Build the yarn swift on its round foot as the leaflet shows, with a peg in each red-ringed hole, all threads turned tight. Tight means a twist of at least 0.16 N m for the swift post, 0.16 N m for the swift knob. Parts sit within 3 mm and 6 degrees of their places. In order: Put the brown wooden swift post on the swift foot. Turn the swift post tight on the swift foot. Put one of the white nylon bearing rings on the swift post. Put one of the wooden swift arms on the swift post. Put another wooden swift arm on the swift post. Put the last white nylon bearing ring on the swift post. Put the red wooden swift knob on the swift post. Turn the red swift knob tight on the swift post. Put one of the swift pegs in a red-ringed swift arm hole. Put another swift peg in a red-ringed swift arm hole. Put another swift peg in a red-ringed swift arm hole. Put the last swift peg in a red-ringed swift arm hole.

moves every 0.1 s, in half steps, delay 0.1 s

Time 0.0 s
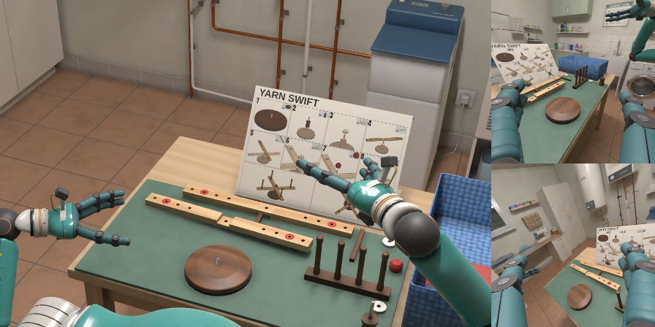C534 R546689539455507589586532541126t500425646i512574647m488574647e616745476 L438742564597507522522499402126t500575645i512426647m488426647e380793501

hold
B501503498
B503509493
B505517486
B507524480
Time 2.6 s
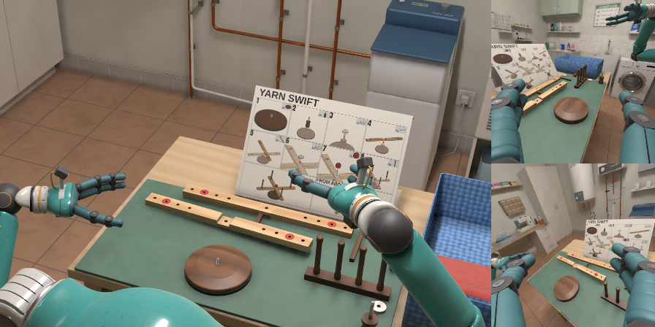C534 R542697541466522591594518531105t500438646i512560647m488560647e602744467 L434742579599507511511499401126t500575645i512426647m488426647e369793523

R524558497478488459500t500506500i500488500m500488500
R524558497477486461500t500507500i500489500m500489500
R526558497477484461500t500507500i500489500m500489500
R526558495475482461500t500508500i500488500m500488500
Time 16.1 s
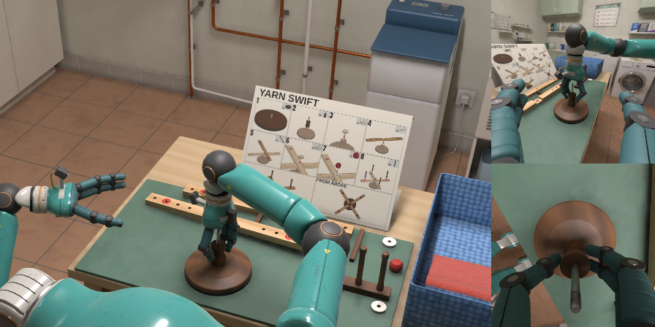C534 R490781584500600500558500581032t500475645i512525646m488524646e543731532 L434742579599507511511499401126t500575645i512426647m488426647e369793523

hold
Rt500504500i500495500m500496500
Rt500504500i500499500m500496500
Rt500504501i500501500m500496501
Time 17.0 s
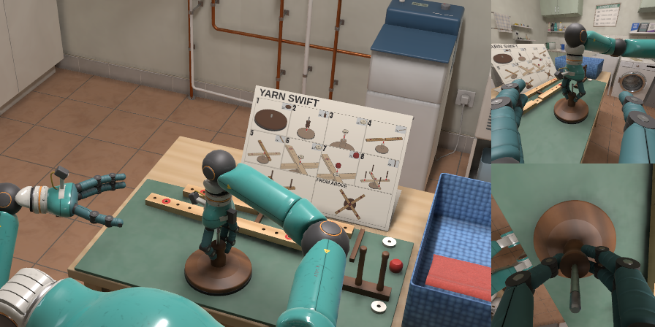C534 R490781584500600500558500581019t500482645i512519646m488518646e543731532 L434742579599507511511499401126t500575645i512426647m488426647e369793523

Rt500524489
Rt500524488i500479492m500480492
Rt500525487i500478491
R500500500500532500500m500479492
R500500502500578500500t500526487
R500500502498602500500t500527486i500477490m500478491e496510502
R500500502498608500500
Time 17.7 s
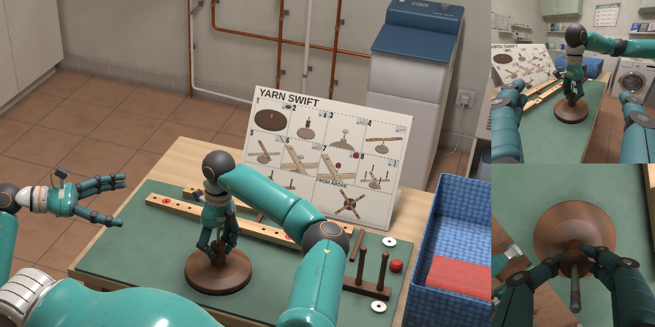C534 R489781584500600500578500563018t500482645i512518646m488518646e543731532 L434742579599507511511499401126t500575645i512426647m488426647e369793523

R500500502500610500500t500528485i500476490
R500500502500612498500t500530484i500475490m500476490
R500500502498610500500t500530483i500475489m500476489
R502500502498608500500t500531483i500474489m500475489
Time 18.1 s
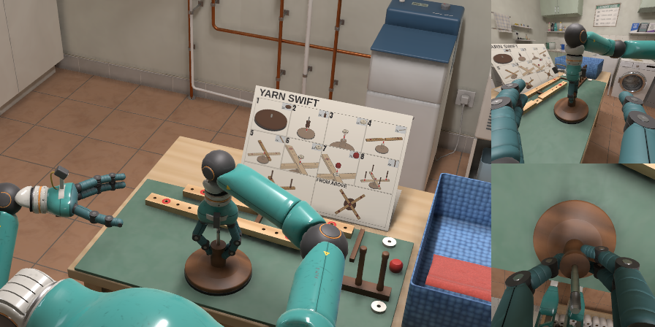C534 R489781584500600500599500486018t500482644i512518646m488518646e542733532 L434742579599507511511499401126t500575645i512426647m488426647e369794523

R502500502498610500500e496512500
R502500500500610500500
R502500500500610500500
R504500500498608500500
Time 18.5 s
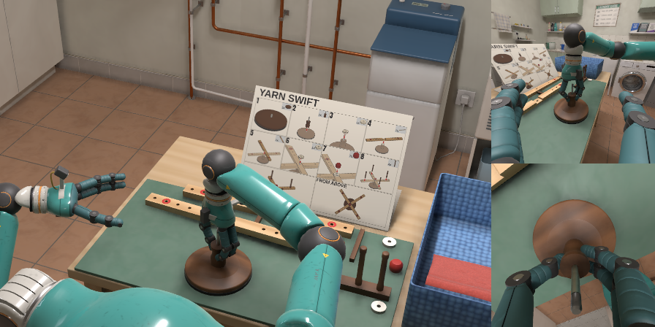C534 R489781584500600500557500418018t500482645i512518646m488517646e542735532 L434742579599507511511499401126t500575645i512426647m488426647e369794523

R504500500498610500500
R502500498498610498500e502492500
R502500498498610498500
R502500498500610500500
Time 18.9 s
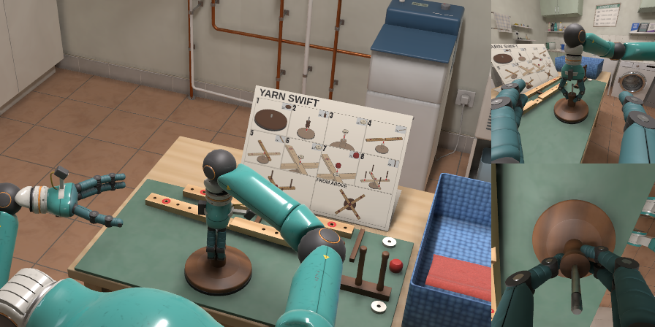C534 R490781585500600500479500402018t500482645i512518646m488517646e542735532 L434742579599507511511499401126t500575645i512426647m488426647e369794523

R502500498500610500500
R502500496498610500500
R502500496498608500500e502498498
R500500496498608500500e504490498
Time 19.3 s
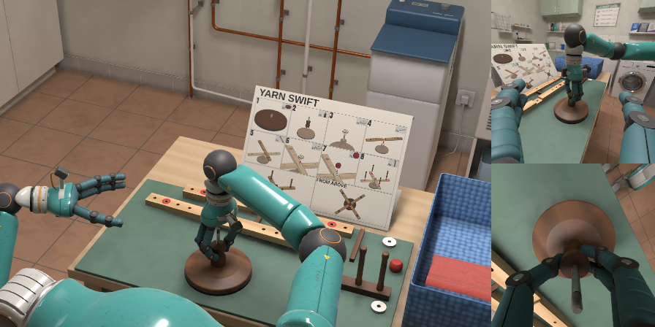C534 R490781584500600500414500449018t500482644i512518646m488518646e542735532 L434742579599507511511499401126t500575645i512426647m488426647e369794523

R500500496500610500500
R500500496500608500500t500528485i500476490m500477490
R500500498498576500500t500513494i500489496m500489496
R500500498498534500500t500499500i500500501m500500501
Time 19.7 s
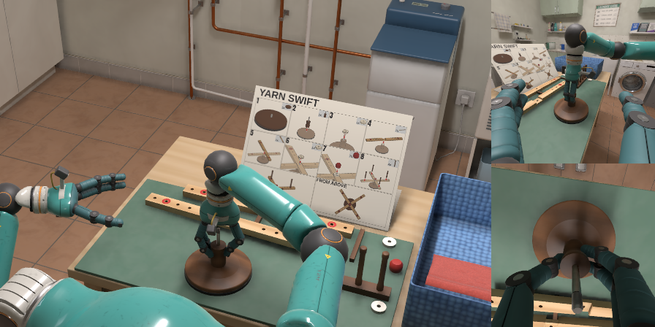C534 R490781584500600501404500527018t500483644i512518646m488518646e543735532 L434742579599507511511499401126t500575645i512426647m488426647e369793523

Rt500498500i500502500m500502500
Rt500497500i500503500m500503500
hold
R500500500t500498500
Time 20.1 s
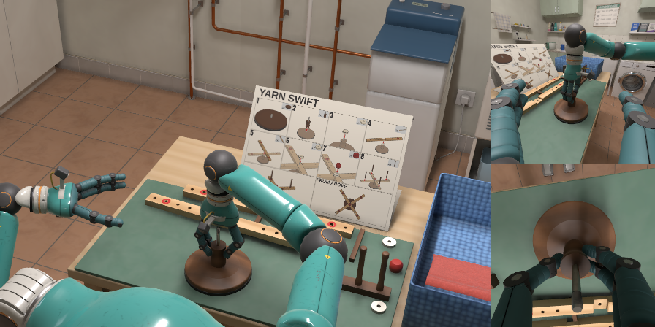C534 R490781584500600500409500542024t500480645i512521647m488521647e543735532 L434742579599507511511499401126t500575645i512426647m488426647e369793523

Rt500499500i500501500
R500500500500498500500
R500500500500466500500
R500500502502422500500
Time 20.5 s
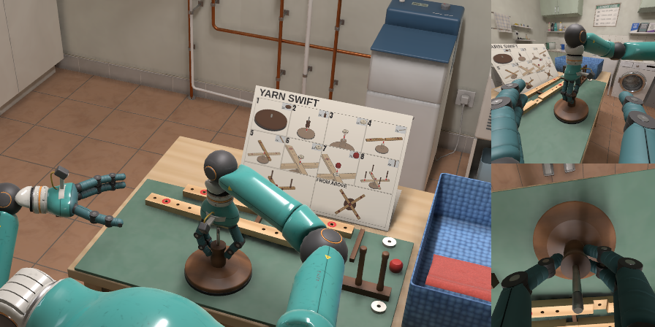C534 R490781584500600500407500538027t500478645i512522647m488522647e543735532 L434742579599507511511499401126t500575645i512426647m488426647e369793523

R500498502502398500500
R500500502500392500500
R498500502500390500500
R498500502502390502500
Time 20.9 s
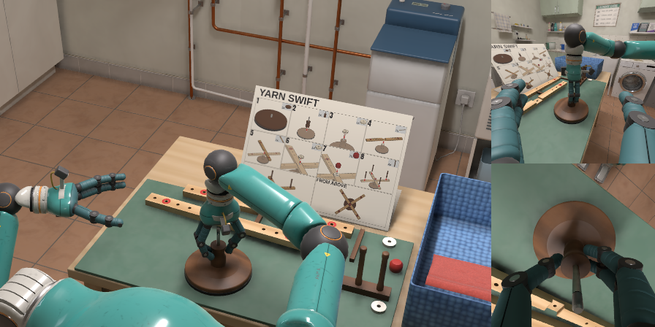C534 R490781584501600500406500465027t500478645i512522647m488522646e543733532 L434742579599507511511499401126t500575645i512426647m488426647e369793523

R498500502502390502500i500501500m500501500
R498500500500390500500t500499501
R498500500500390500500t500498501
R498500500502390500500m500501500
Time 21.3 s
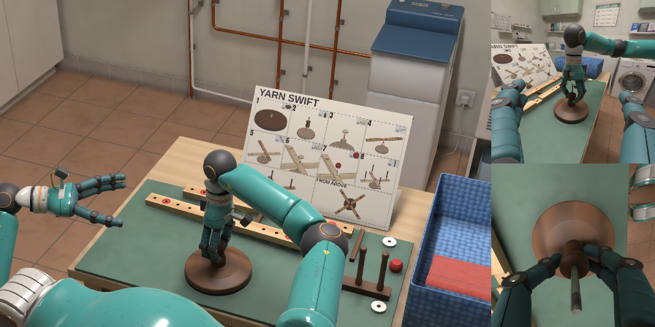C534 R490781584500600500463500407028t500477645i512523647m488522647e543732532 L434742579599507511511499401126t500575645i512426647m488426647e369793523

R498500500502388500500
R498500500500390500500
R498500500500390502500
R498500500502390502500
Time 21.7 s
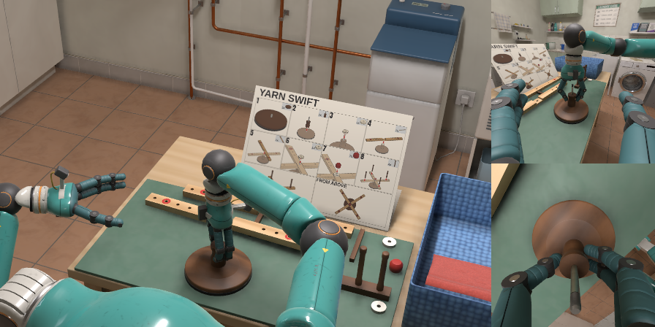C534 R490781584501600500544500410029t500476646i512523647m488523647e542730532 L434742579599507511511499401126t500575645i512426647m488426647e369793523

R500500498502390500500
R500500498502390500500
R500498498500390500500
R500498498500390500500
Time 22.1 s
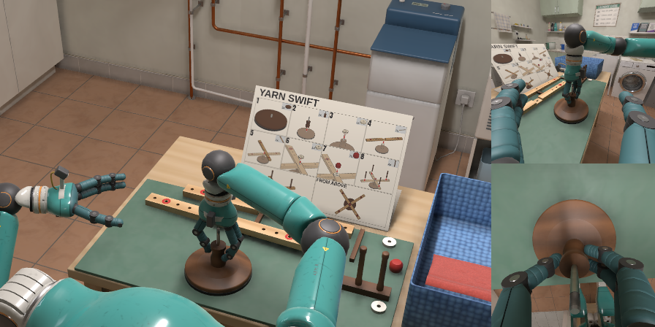C534 R489781584500600500596500471029t500476646i512523647m488523647e543729532 L434742579599507511511499401126t500575645i512426647m488426647e369793523

R500500498500390502500
R500502498502390502500
R500500500502390500500
R502500500500390500500
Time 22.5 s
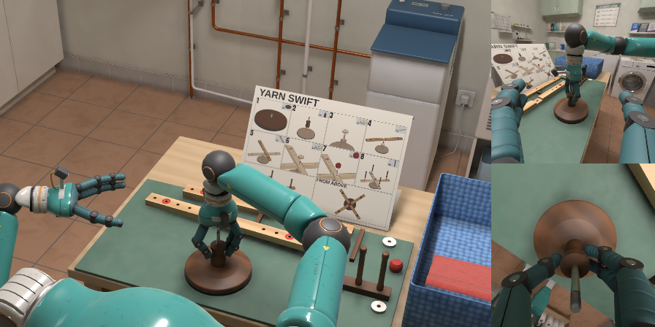C534 R489781584500600500586500551029t500476646i512523647m488523647e543729532 L434742579599507511511499401126t500575645i512426647m488426647e369793523

R502500498500390500500
R502500498502390500500
R502500500502390502500
R502500500500392502500t500502500i500498500m500498500
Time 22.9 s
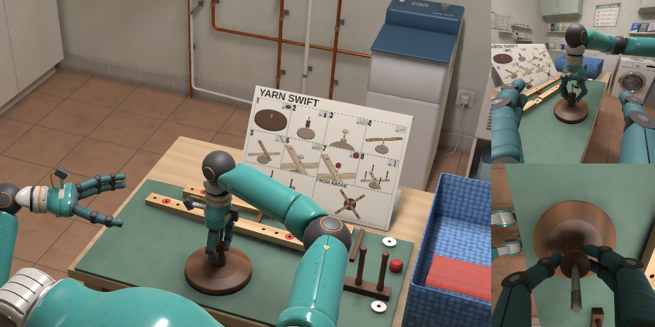C534 R490781583500600501521499598029t500476646i512523647m488523647e544728532 L434742579599507511511499401126t500575645i512426647m488426647e369793523

R502500500500390500500t500505500i500494500m500495500
R500500500502390500500t500505500
R500500500500422500500t500505500i500494500m500495500
R500500500500468500500t500502499i500497499m500498499
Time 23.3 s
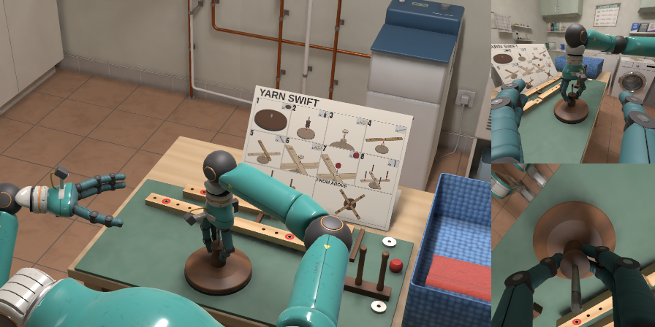C534 R490781584500600500445500583023t500480646i512520647m488520647e544727532 L434742579599507511511499401126t500575645i512426647m488426647e369793523

R500500500500494500500t500515494i500487495m500489496
Rt500525488i500480491m500481492
hold
Ri500480492
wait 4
R498496498
hold
Rt500524488m500481493
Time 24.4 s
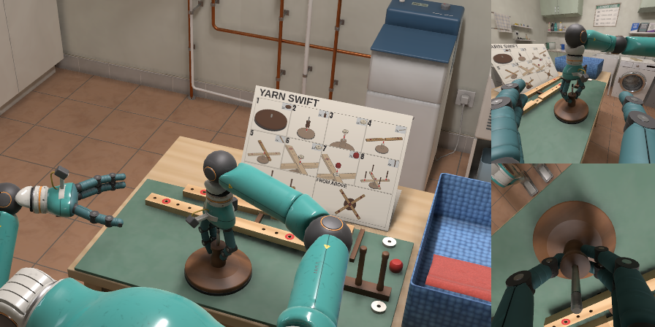C534 R490781584500600500439500579019t500482645i512518647m488518646e544727532 L434742579599507511511499401126t500575645i512426647m488426647e369793523

Rt500527486i500477490m500479491
R498498498500512500500t500531482i500473488m500475489
R498498498500554500500t500532482
R498498498498592500500
R498498498498608500500e498508502
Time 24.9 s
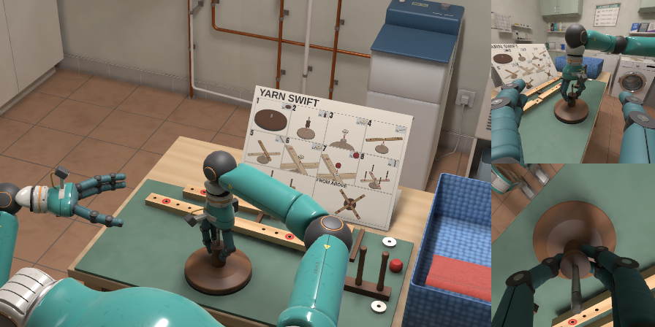C534 R490781584500600500454500589018t500483645i512518646m488518646e544727532 L434742579599507511511499401126t500575645i512426647m488426647e369793523

R498498500498610500500
R498498500498610500500
R498498500498610498500
R498498500498610498500
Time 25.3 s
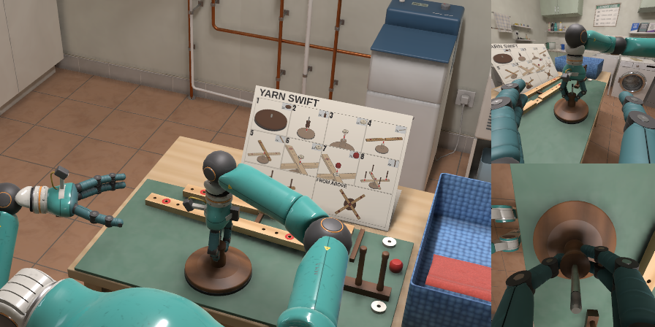C534 R490781584500600500533500594018t500483645i512518646m488518646e544729532 L434742579599507511511499401126t500575645i512426647m488426647e369794523

R498498500498610500500
R500498500498610500500
R500498500498610500500
R500498500498610500500
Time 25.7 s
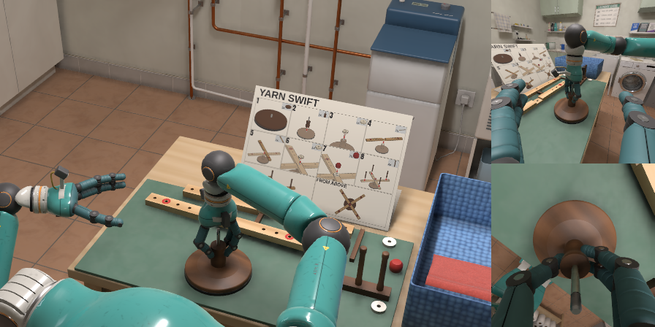C534 R489781584501600500592499540018t500483645i512518646m488518646e543729532 L434742579599507511511499401126t500575645i512426647m488426647e369793523

R500498500500610500500
R502498500500612500500e500510500
R502498500498610500500
R502498500498610502500
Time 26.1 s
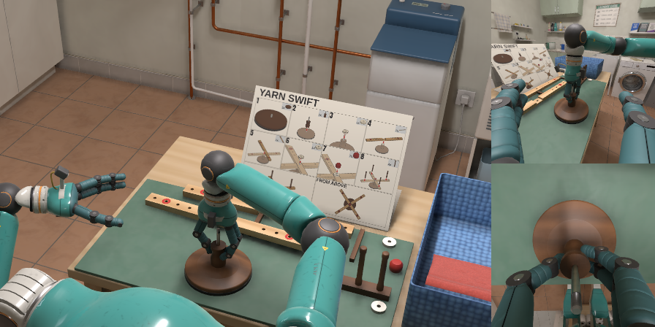C534 R489781584501600501591499459018t500482645i512518646m488518646e543730532 L434742579599507511511499401126t500575645i512426647m488426647e369794523

R502498500500610500500
R502498500500610500500
R502498498500610500500
R502498498498612500500
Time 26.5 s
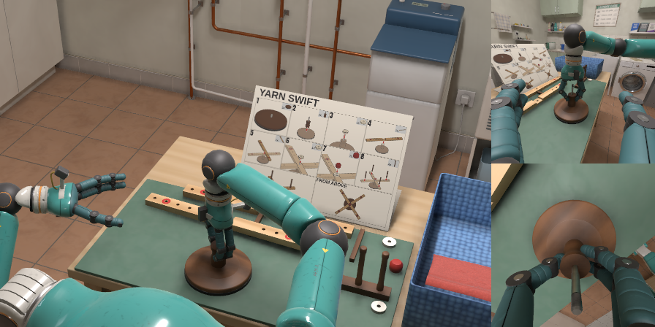C534 R490781585501600500532500405018t500482645i512518646m488518646e542731532 L434742579599507511511499401126t500575645i512426647m488426647e369794523

R502498498498610500500
R502498498500608500500
R502498496500610500500
R502498496500612500500e500514500
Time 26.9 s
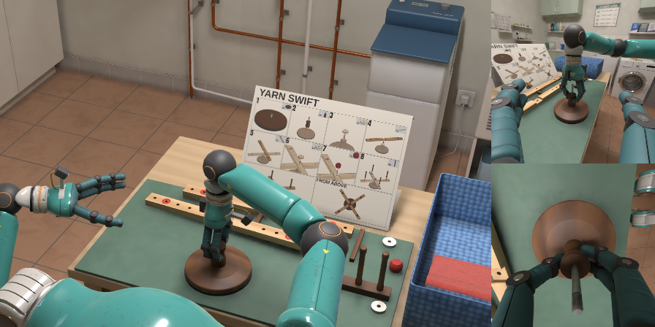C534 R490781585500600500452500412018t500482645i512518646m488518646e543731532 L434742579599507511511499401126t500575645i512426647m488426647e369794523

R500498496498608500500
R500498496498610500500
R500498496498610498500
R500498496500610498500
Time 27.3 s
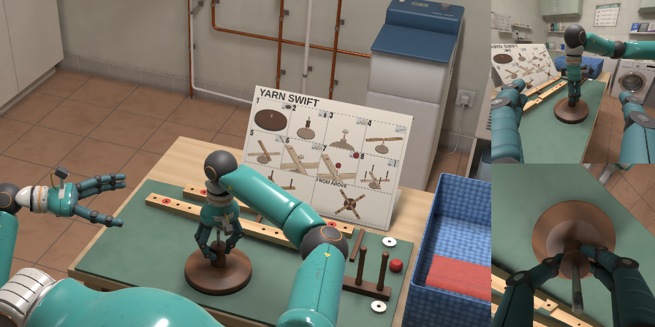C534 R490781584500600500403500476018t500483645i512518646m488518646e543734532 L434742579599507511511499401126t500575645i512426647m488426647e369793523

R500498496500596500500t500522490i500482493m500483494
R500498498500554500500t500505498i500495499m500496499
R500498498500518500500t500499500i500501500m500501500
Rt500498500i500502500m500502500
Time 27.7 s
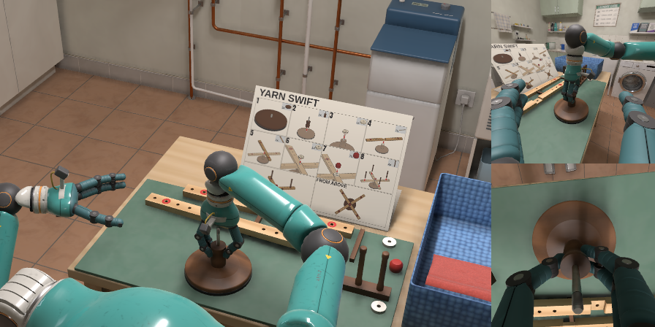C534 R490781584500600500408500539019t500482645i512519647m488518646e543735532 L434742579599507511511499401126t500575645i512426647m488426647e369793523

Rt500497500i500503500m500503500
hold
Ri500502499m500502499
hold
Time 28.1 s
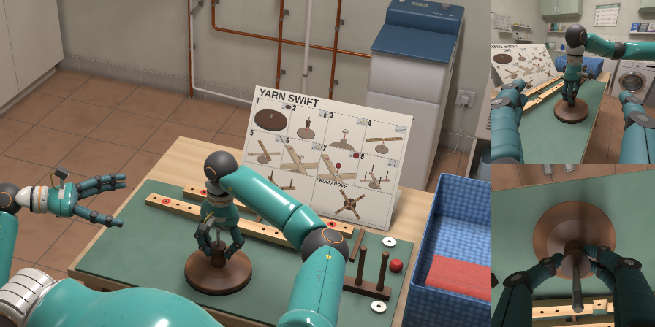C534 R490781584500600500409500541026t500478645i512522647m488522647e543735532 L434742579599507511511499401126t500575645i512426647m488426647e369793523

R500500500500486500500i500501500
R500500502500446500500t500499500m500499500
R500500502500408500500m500500501
R500498502500392500500t500498500
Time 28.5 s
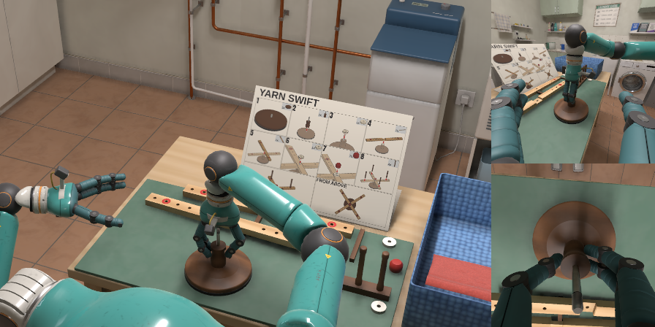C534 R490781584500600500401500514028t500478645i512523647m488522646e543734532 L434742579599507511511499401126t500575645i512426647m488426647e369793523

R500498502502390500500
R500500502502390500500
R498500502500390500500
R498500502500390500500
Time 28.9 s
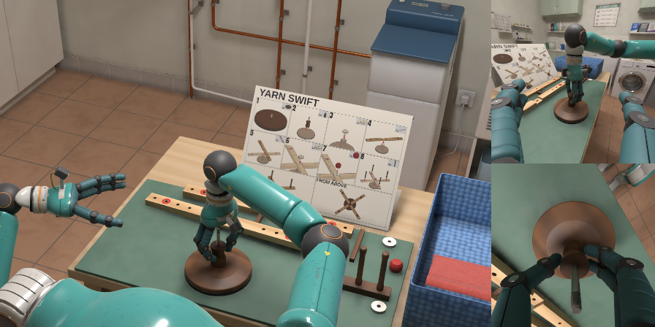C534 R490781584501600500422501437030t500476645i512523647m488523647e543732532 L434742579599507511511499401126t500575645i512426647m488426647e369793523

R498500500500390502500
R498500500500392502500
R498500502502390500500
R498500500502388500500
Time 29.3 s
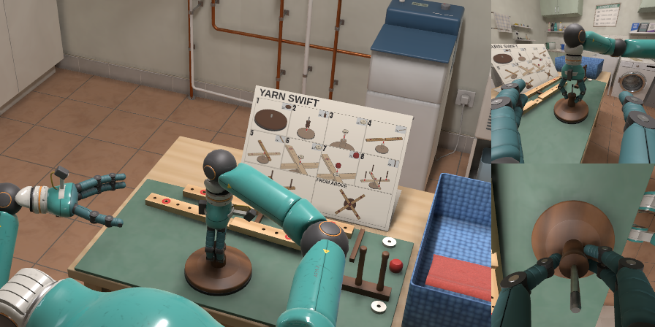C534 R490781584500600500493500400030t500476645i512523647m488523647e543731532 L434742579599507511511499401126t500575645i512426647m488426647e369793523

R498500498502388500500
R498500498500390502500
R498500500500390500500
R500500500502390500500
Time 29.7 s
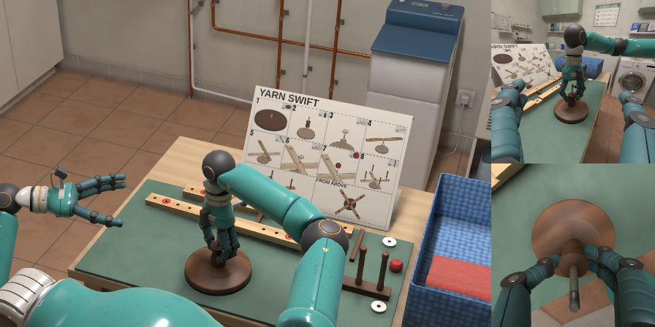C534 R489781584500600500569500428030t500476645i512523647m488523647e543730532 L434742579599507511511499401126t500575645i512426647m488426647e369793523

R498500498502390502500
R500500498500390502500
R500500498500390500500
R500500498502390500500
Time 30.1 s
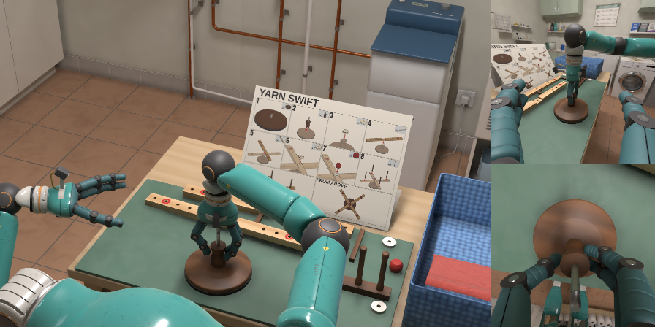C534 R489781584500600500600500502030t500476645i512523647m488523647e543729532 L434742579599507511511499401126t500575645i512426647m488426647e369793523

R500500498502390500500
R502500498500390500500
R502500500500390500500
R502500500500390502500
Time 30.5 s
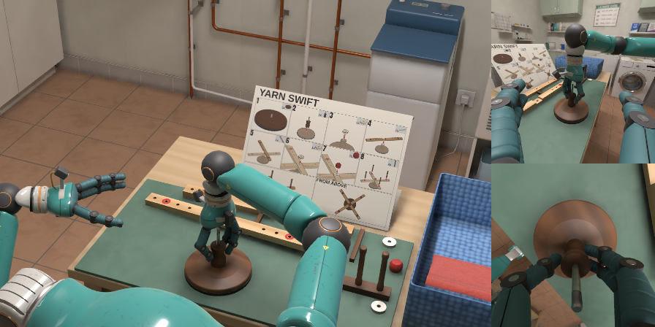C534 R489781583501600500566500575030t500476645i512523647m488523647e543728532 L434742579599507511511499401126t500575645i512426647m488426647e369793523

R502500500500390502500
R502500498502390500500
R502500500502390500500t500504500i500495500m500495500
R502500500500388500500
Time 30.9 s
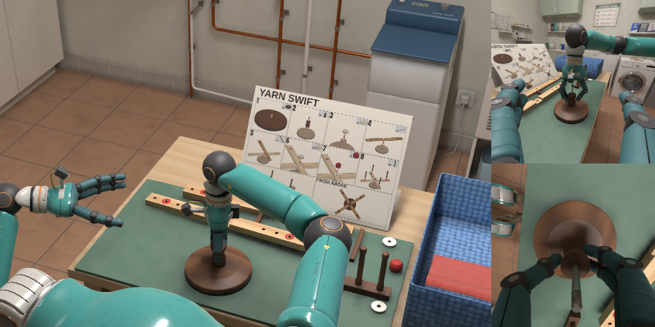C534 R490781583501600500489500599029t500476645i512523647m488523647e544728532 L434742579599507511511499401126t500575645i512426647m488426647e369793523

R500500500500404502500t500504500i500494500m500495500
R500498500500446502500t500504501i500499500m500500499
R500498500500482500500t500502500m500500499
Rt500509497i500492497m500491497
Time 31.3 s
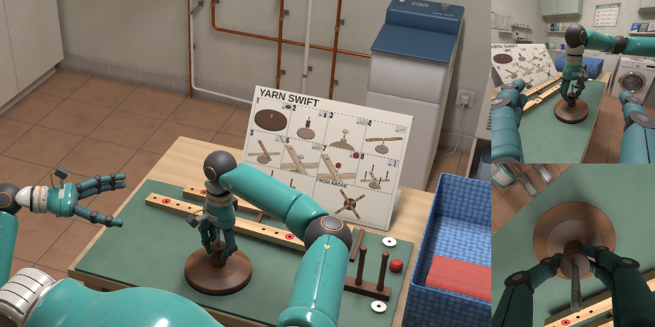C534 R490781584500600500438500579023t500480646i512520647m488520647e544727532 L434742579599507511511499401126t500575645i512426647m488426647e369793523

R500500500t500521490i500481492m500481493
Rt500531482i500472487m500472488
Rt500531482m500473488
R500498500500514500500t500528485i500477490m500476490
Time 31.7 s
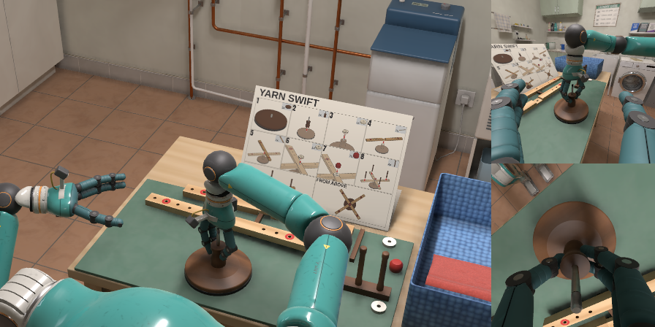C534 R490781584500600500438500579018t500482645i512517646m488518646e544727532 L434742579599507511511499401126t500575645i512426647m488426647e369793523

R500498500500554500500t500522490i500482493m500480493
R498498500500592500500
R498498500498608500500
R498500500498610500500e496508502
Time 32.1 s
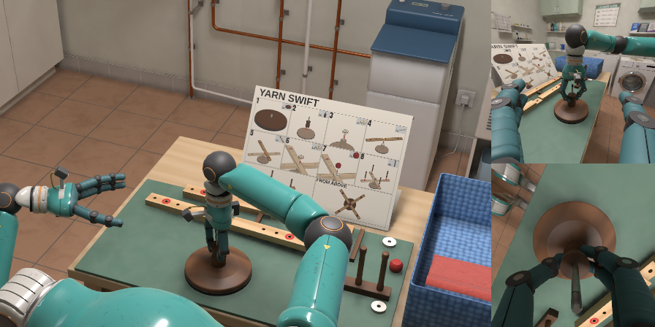C534 R490781584500600500481500598018t500482645i512517646m488518646e544727532 L434742579599507511511499401126t500575645i512426647m488426647e369793523

R498500500498610498500
R500498500498610498500
R500500500500610500500
R500500500500610500500t500525487i500480492m500478491
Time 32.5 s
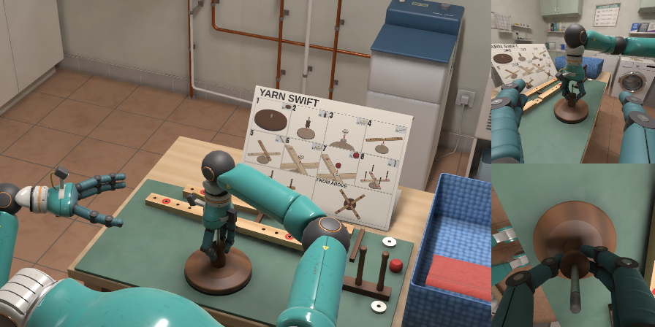C534 R489781584501600500560500580018t500482645i512517646m488518646e543728532 L434742579599507511511499401126t500575645i512426647m488426647e369793523

R500498500498612500500t500522489i500482493m500480492
R500500500498612500500t500525487i500480492m500478491
R500500500498610500500t500528485i500478491m500476490
R500498500498610500500t500531482i500475489m500473488
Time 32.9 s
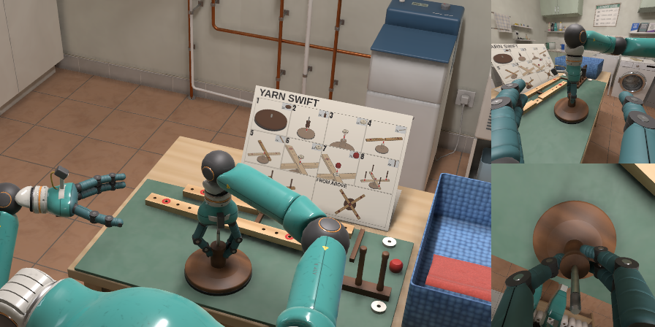C534 R489781584500600500600500510018t500482645i512517646m488518646e543729532 L434742579599507511511499401126t500575645i512426647m488426647e369793523

R500500500498610500500e498510500
R500500498500610500500
R500498498500610500500
R500498498498610500500
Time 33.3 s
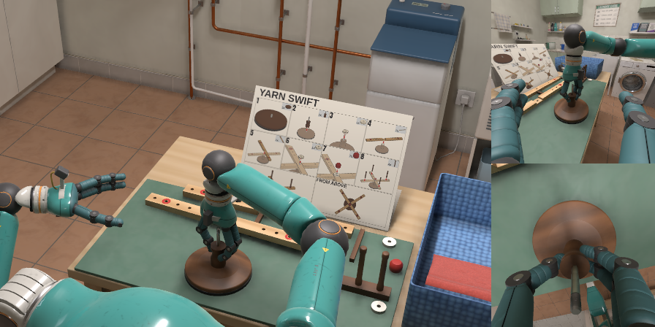C534 R490781585500600500574500433018t500482645i512517646m488518646e543730532 L434742579599507511511499401126t500575645i512426647m488426647e369793523

R500498498498610500500
R500498498500610500500
R500498498500610500500
R500498498498610500500
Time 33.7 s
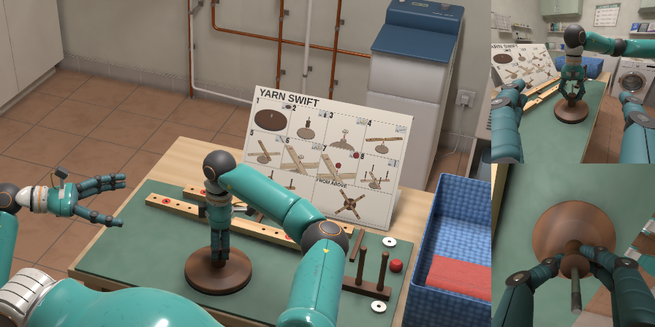C534 R490781585500600500502500400018t500482645i512517646m488518646e543731532 L434742579599507511511499401126t500575645i512426647m488426647e369793523

R500498498498612500500
R500498498500610500500t500528485i500478491m500476490e500512500
R500498498500610500500t500531482i500476489m500474488
R500498498498610500500t500528485i500478491m500476490
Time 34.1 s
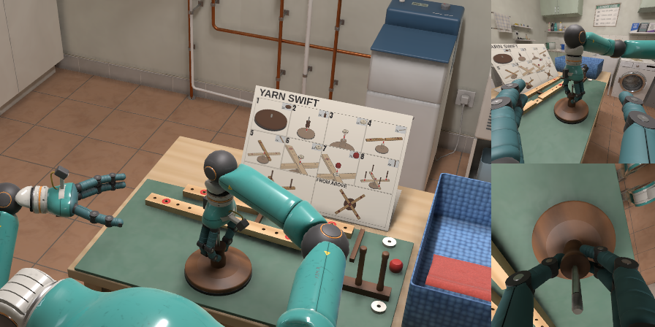C534 R490781584500600500427500432018t500482645i512517646m488518646e543732532 L434742579599507511511499401126t500575645i512426647m488426647e369793523

R500500498498610498500t500522489i500483493m500480492
R500500498500612498500
R500500498500612500500
R500500498498596500500t500515494i500489497m500487496
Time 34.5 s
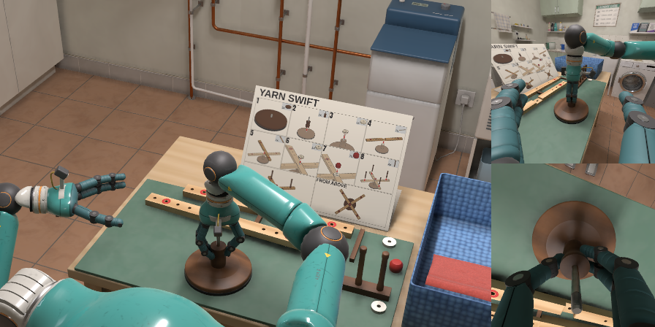C534 R490781584500600500400500507018t500482645i512517646m488518646e543734532 L434742579599507511511499401126t500575645i512426647m488426647e369793523

R500498500498556500500t500504499i500497499m500497499
R500498500500518500500t500499500i500501500m500501500
Rt500498500i500502500m500502500
Rt500497500i500503500m500503500
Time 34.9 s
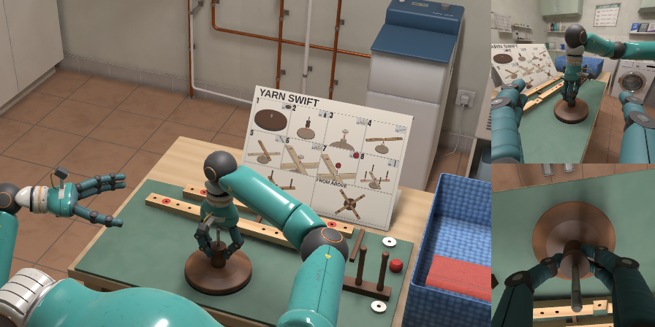C534 R490781584500600500409500541022t500480645i512519647m488520647e543735532 L434742579599507511511499401126t500575645i512426647m488426647e369793523

hold
Ri500502500
hold
R500500500500486500500t500499500i500502500m500501500
R500500500500446500500
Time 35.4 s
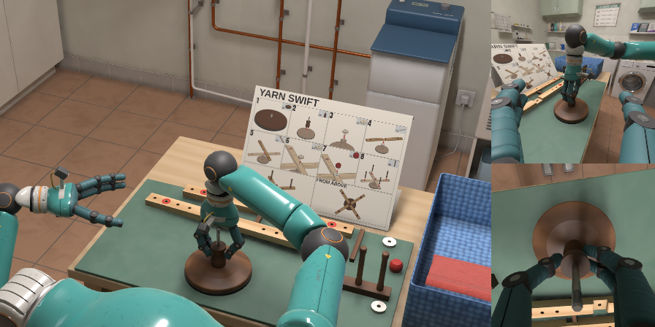C534 R490781584500600500408500540027t500477645i512522647m488522647e543734532 L434742579599507511511499401126t500575645i512426647m488426647e369793523

R500500502500408500500t500499500
R500500502502392500500t500499500
R500502502502390500500
R500500502500390500500
